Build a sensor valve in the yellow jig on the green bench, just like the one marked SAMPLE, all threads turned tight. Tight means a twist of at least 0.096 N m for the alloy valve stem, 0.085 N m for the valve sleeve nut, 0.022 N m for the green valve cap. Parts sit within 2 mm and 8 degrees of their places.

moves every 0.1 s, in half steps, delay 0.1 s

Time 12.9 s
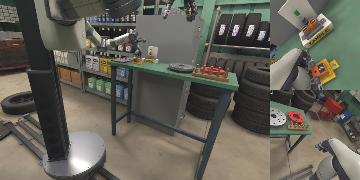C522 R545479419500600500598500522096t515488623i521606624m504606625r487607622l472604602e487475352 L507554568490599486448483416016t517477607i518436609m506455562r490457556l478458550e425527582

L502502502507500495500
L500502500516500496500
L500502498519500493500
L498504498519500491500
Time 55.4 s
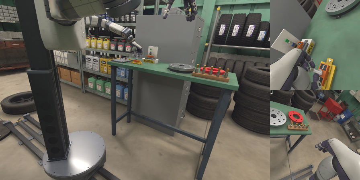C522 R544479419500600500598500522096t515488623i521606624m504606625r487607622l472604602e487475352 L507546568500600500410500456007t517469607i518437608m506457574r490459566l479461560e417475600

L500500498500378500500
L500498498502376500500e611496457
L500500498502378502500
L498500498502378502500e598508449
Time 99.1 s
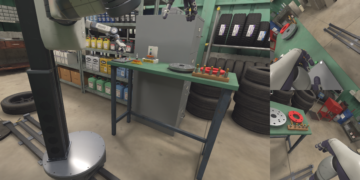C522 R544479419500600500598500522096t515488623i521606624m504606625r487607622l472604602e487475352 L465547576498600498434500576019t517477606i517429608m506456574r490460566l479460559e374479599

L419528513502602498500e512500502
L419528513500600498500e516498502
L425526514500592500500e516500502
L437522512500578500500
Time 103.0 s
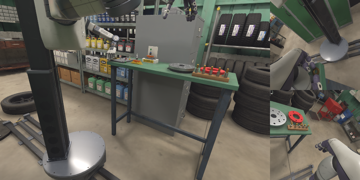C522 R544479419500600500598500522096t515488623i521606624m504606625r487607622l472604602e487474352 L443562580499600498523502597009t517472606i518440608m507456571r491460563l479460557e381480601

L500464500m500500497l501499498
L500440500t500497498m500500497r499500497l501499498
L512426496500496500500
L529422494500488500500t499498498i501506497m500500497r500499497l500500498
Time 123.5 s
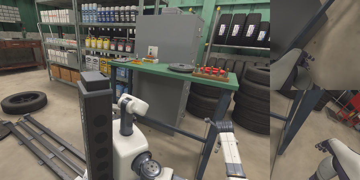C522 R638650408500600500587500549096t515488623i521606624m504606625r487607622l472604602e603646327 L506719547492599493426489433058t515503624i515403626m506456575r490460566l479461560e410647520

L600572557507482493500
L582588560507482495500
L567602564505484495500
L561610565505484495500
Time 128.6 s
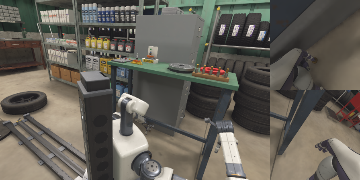C522 R638650408500600500587500549096t515488623i521606624m504606625r487607622l472604602e603646327 L555776595498600497445497416059t515503625i515403625m506456575r490460566l479461560e490677538

L497508492
L499508496498500502500
hold
Li500502500
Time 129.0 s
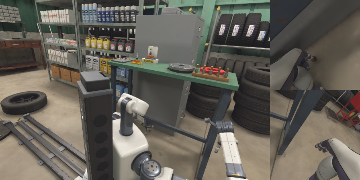C522 R638650408500600500587500549096t515488623i521606624m504606625r487607622l472604602e603645327 L555777594498600498446497416059t515503625i515402625m506456575r490460566l479461560e489676538

L497506496
L497504494
L495504491
L490504483
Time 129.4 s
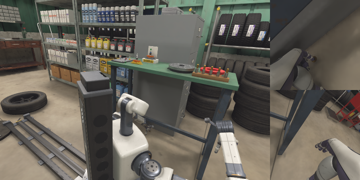C522 R638650408500600500587500549096t515488623i521606624m504606625r487607622l472604602e603646327 L554777594498600498446497416059t515503624i515402625m506456575r490460566l479461560e489676538

L487504478
L482504474i501504501
L480502470
L477502467
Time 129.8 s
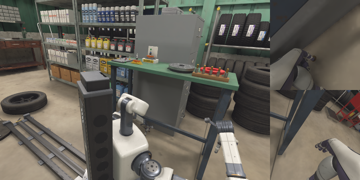C522 R638650408500600500587500549096t515488623i521606624m504606625r487607622l472604602e603646327 L551777589498600497446497416059t515503624i515402625m506456575r490460566l479461560e484674540

L477504465i500504501
L477504465
L477504463
L477504465
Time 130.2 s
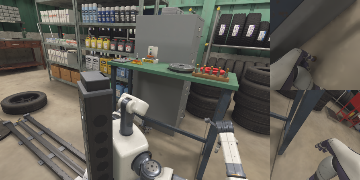C522 R638650408500600500587500549096t515488623i521606624m504606625r487607622l472604602e603646327 L548777583498600497446497416059t515503624i515403625m506456575r490460566l479461560e477673541

L480504468
L482504474
L485504478i501504500
L488504483
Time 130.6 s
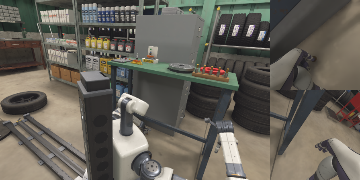C522 R638650408500600500587500549096t515488623i521606624m504606625r487607622l472604602e603646327 L544777578498600497446497416058t515503624i515404625m506456575r490460566l479461560e472672541

L492504489
hold
Li500501501
hold
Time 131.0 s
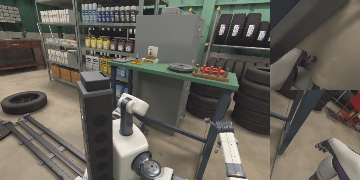C522 R638650408500600500587500549096t515488623i521606624m504606625r487607622l472604602e603646327 L544777577498600497446497416058t515503624i515405625m506456575r490460566l479461560e471672541

hold
hold
L500500500500500500500t500493500i500506498
L498496498t501490495i500510492
L500492498t500489491i500511489
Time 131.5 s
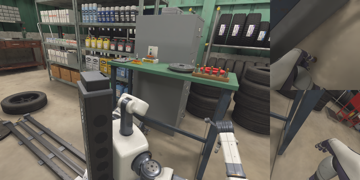C522 R638650408500600500587500549096t515488623i521606624m504606625r487607622l472604602e603646327 L544776577498600498445497416052t515500625i515409625m506456575r490460566l479461560e471672541

L500486500t501489484i501511484
L504488503t501489486i501510489
L505492509t501488490i501510493
L510498517502500498500t499498498i499499500m500500499
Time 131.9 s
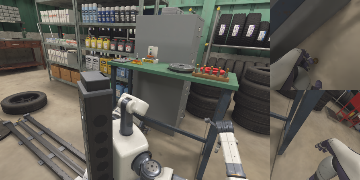C522 R638650408500600500587500549096t515488623i521606624m504606625r487607622l472604602e603646327 L544774577498600497446497416027t517483608i516426608m506456575r490460566l479461560e471671542

L513500522t500494498i501504498m500500497r500500498l500500498
L516502526504500497500t500500499i500502499m500500499r499500500l501500500
L516504528504500497500t500497498i501506498m500500499r500500499l500500499
L516504528506500497500t500497499i500505499m500500497r500500497l501500497
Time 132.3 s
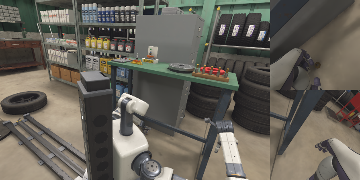C522 R638650408500600500587500549096t515488623i521606624m504606625r487607622l472604602e603646327 L546774581499600499445499416022t516479606i517428607m506456573r490460565l479461559e473672542

L516506528t501498501i500500501m500500502r500500501l500500501
L515508524504500497500t500500501i500501500m500500502l500500501
L511510521t501500501i500498501r500500502
L508510515504500497500r500500501l500500501
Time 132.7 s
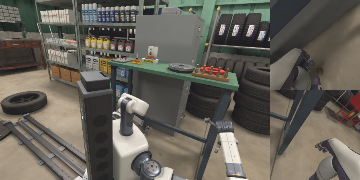C522 R638650408500600500587500549096t515488623i521606624m504606625r487607622l472604602e603646327 L549776587501600501445502416019t517478607i517431607m506456574r490460566l478461559e477675540

L506510511t500499500
L505510505
hold
L500504500
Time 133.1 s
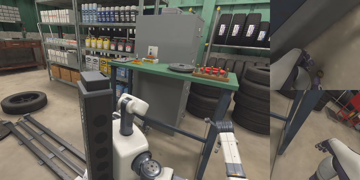C522 R638650408500600500587500549096t515488623i521606624m504606625r487607622l472604602e603646327 L550778588502600503445503416019t517477607i517429608m506456574r490460566l478461560e479677540

hold
hold
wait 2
L499502496
L499504492
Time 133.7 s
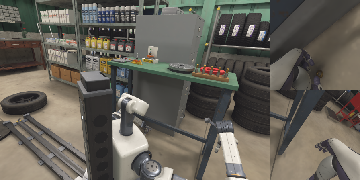C522 R638650408500600500587500549096t515488623i521606624m504606625r487607622l472604602e603646327 L550778588502600503446503416019t517477607i517429608m506456574r490460566l478461560e479677540

L497508492
L499510496
L500512500
L502512500
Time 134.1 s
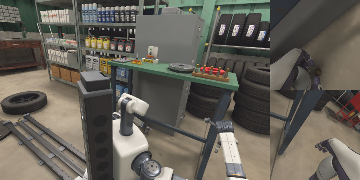C522 R638650408500600500587500549096t515488623i521606624m504606625r487607622l472604602e603646327 L550780587502600503446503416019t517477607i517429608m506456574r490460566l478461560e479678539

L500510500
L500508498
L500506500
L500506500
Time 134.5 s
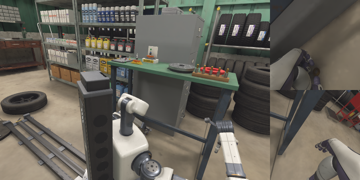C522 R638650408500600500587500549096t515488623i521606624m504606625r487607622l472604602e603646327 L550781587502600503446503416019t517477607i517429608m506456574r490460566l478461560e480679539

hold
L498504500
hold
L500504500
L500506500
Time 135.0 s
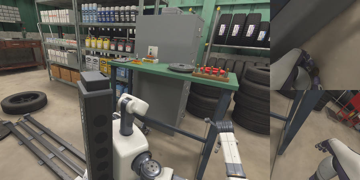C522 R638650408500600500587500549096t515488623i521606624m504606625r487607622l472604602e603646327 L550782587502600503446503416019t517477607i517429608m506456574r490460566l478461560e480680538

hold
L500500500
hold
hold
Lt501501500
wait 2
L500502500
L500504500498500500500
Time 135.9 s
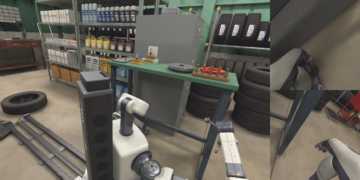C522 R638650408500600500587500549096t515488623i521606624m504606625r487607622l472604602e603646327 L550782587502600503446503416020t517478606i517429608m506456574r490460566l478461560e480680538

L500508500
L500508498498500502500
L500506498
L500504498t499500500i499499500
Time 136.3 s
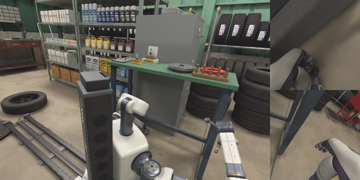C522 R638650408500600500587500549096t515488623i521606624m504606625r487607622l472604602e603645327 L550782587501600502446502416020t517478606i517430607m506456574r490460566l478461560e481680538

Lt499500501
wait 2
Lt500495501i500504501
Lt501495500
L498504500498500500500i501505500
Li501505500
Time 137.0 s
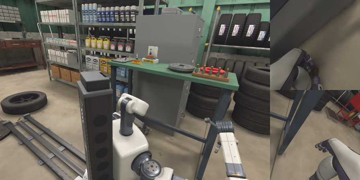C522 R638650408500600500587500549096t515488623i521606624m504606625r487607622l472604602e603646327 L550782587501600501446502416016t517475607i517431608m506456574r490460566l478461560e481679538

Li500505500
Li500505500
Lt499504500i500505500
hold
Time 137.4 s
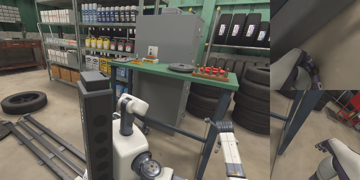C522 R638650408500600500587500549096t515488623i521606624m504606625r487607622l472604602e603646327 L550782587501600501446501416011t518472606i518437607m506456574r490460566l478461560e481679538

L500504498i500505500
hold
Li500505500
Li500505500
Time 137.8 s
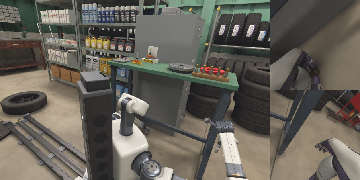C522 R638650408500600500587500549096t515488623i521606624m504606625r487607622l472604602e603646327 L550782587501600501446501416012t517476606i518441607m506456574r490460566l478461560e481679538

L500506498
Li500500501
Lt500497499i500501499m500500499r500500499l500500499
Lt501495499i501502498m500500497r500500497l501500497
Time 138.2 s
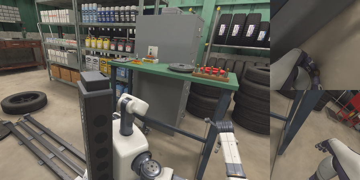C522 R638650408500600500587500549096t515488623i521606624m504606625r487607622l472604602e603646327 L550782588501600501446501416012t517476606i518443608m506456574r490460566l478461560e481679538

hold
L500504498i501504499m500500497r500500497
Lt500498499m500500497r500500497l501500498
L500502500m500500497l500500498
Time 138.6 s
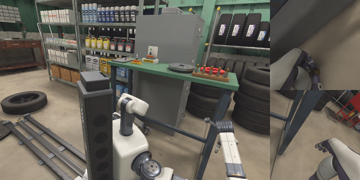C522 R638650408500600500587500549096t515488623i521606624m504606625r487607622l472604602e603646327 L550782587501600501446501416010t517474606i519441607m506456571r490460563l479461557e481679538

Lm500500497r500500497l500500498
L500502498m500500497l500500498
L502498498
L502494498m500499498r500499498l500499498
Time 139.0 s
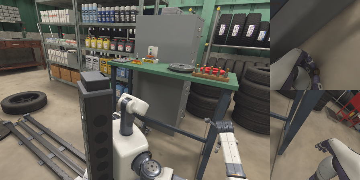C522 R638650408500600500587500549096t515488623i521606624m504606625r487607622l472604602e603646327 L550782587501600501446501416010t517474607i519441608m506456567r490460560l479461554e481679538

L500486498
L498480498
L498478498m500500499r500499499l500499499
L499478496
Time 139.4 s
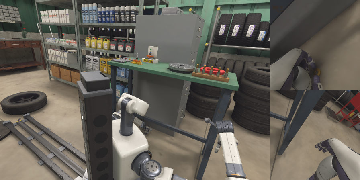C522 R638650408500600500587500549096t515488623i521606624m504606625r487607622l472604602e603646327 L550779587501600501446501416010t517474607i519442608m506455565r490459558l478460553e479677539

L497480494
L495482493
L495488491
L495492495
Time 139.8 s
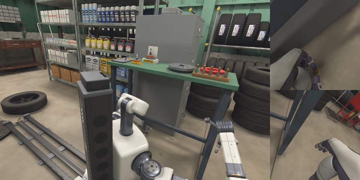C522 R638650408500600500587500549096t515488623i521606624m504606625r487607622l472604602e603646327 L549776586501600501446501416010t517474607i519442608m506455564r490459557l478459552e477675540

hold
hold
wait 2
L500500498e490512497
Le481524492
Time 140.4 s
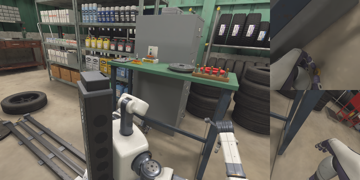C522 R638650408500600500587500549096t515488623i521606624m504606625r487607622l472604602e603646327 L549775585501600501446501416010t517474607i519442608m506455564r490459557l478459552e475674541

Le474534489
Le478534489
Le478534487
Le480534486
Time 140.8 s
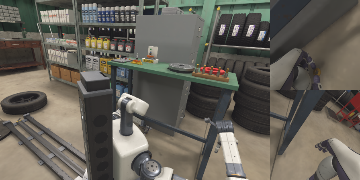C522 R638650408500600500587500549096t515488623i521606624m504606625r487607622l472604602e603646327 L549775585501600501446501416010t517474607i519442608m506455564r490459557l478459552e472680539

Le482536484
Le484538482
Le485538480
Le487538479
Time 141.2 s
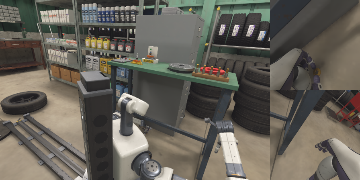C522 R638650408500600500587500549096t515488623i521606624m504606625r487607622l472604602e603645327 L549775585501600501446501416010t517474607i519442608m506455564r490459557l478459552e468686536

Le489538479
Le491540477
Le492542473
Le494544471
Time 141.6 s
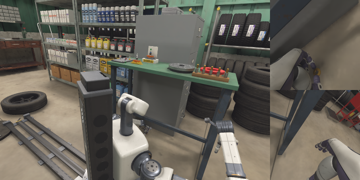C522 R638650408500600500587500549096t515488623i521606624m504606625r487607622l472604602e603645327 L549775585501600501446501416010t517474607i519442608m506455564r490459557l478459552e465695531

Le498544468
Le502544467
Le505544465
Le509546462
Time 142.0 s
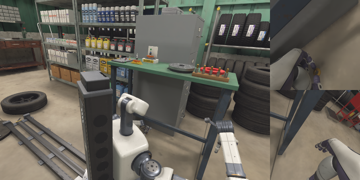C522 R638650408500600500587500549096t515488623i521606624m504606625r487607622l472604602e603645327 L549775585501600500446501416010t517474607i519442608m506455564r490459557l478459552e465701526

Le513546460
Le517544457
Le521542457
Le527540456
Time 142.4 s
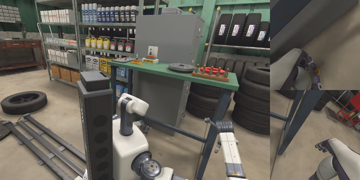C522 R638650408500600500587500549096t515488623i521606624m504606625r487607622l472604602e603645327 L549775585501600500446501416010t517474607i519442608m506455564r490459557l478459552e468712517

Le530538454
Le532536455
L492496489e513528462
L483490476e484522470
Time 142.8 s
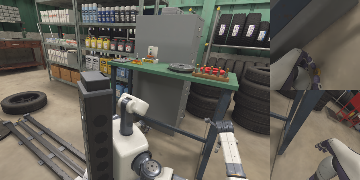C522 R638650408500600500587500549096t515488623i521606624m504606625r487607622l472604602e603646327 L549775585501600500446501416010t517474607i519442608m506455564r490459557l478459552e473719509

L466478456500502502500e452518472
L456468441
L448450430498504500500
L446434430498504500500
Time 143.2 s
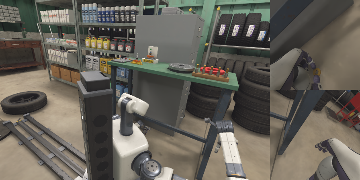C522 R638650408500600500587500549096t515488623i521606624m504606625r487607622l472604602e603645327 L542770576500600501445501416010t517474607i519442608m506455564r490459557l478459552e462722503

L447418436498508500500
L452404444500510502500
L455396451498512500500
L458396455498512500500e436468519
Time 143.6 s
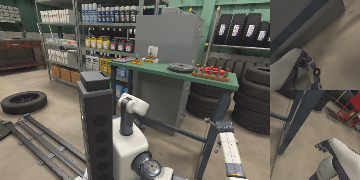C522 R638650408500600500587500549096t515488623i521606624m504606625r487607622l472604602e603645327 L532754565500600501441501419010t517474607i519442608m506455564r490459557l478459552e448720501

L458396455498512500500e437462524
L458396455498512500500
L452400454498514500500
L444406455498514500500
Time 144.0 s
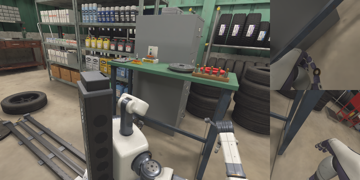C522 R638650408500600500587500549096t515488623i521606624m504606625r487607622l472604602e603646327 L524735556500600501435501424010t517474607i519442608m506455564r490459557l478459552e436714504

L427420453498514502500
L413436453498516500500
L399450455498516500500
L394458458498516500500
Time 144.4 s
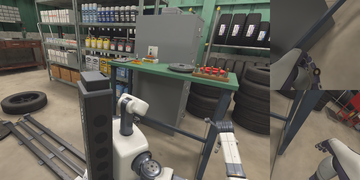C522 R638650408500600500587500549096t515488623i521606624m504606625r487607622l472604602e603646327 L512722548500600501429500430010t517474607i519442608m506455564r490459557l478459552e427710501

L392462458498516500500
L394466458500516500500
L394466458500516500500
L392466460498516502500
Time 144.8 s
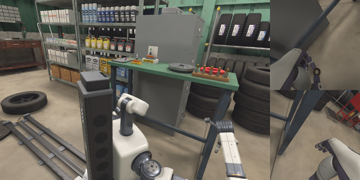C522 R638650408500600500587500549096t515488623i521606624m504606625r487607622l472604602e603646327 L492714540500600501422501437010t517474607i519442608m506455564r490459557l478459552e415708486

L389468466498516502500
L386472477498516500500
L382480493498514498500e480488440
L382486511498512498500e485488460
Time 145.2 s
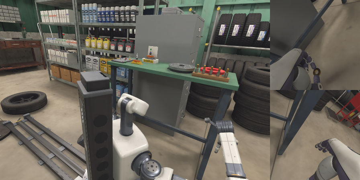C522 R638650408500600500587500549096t515488623i521606624m504606625r487607622l472604602e603646327 L469708533500600501416500446010t517474607i519442608m506455564r490459557l478459552e406705468

L382492526498510500500
L383496532500508502500
L387498533500506502500
L395498532500506500500
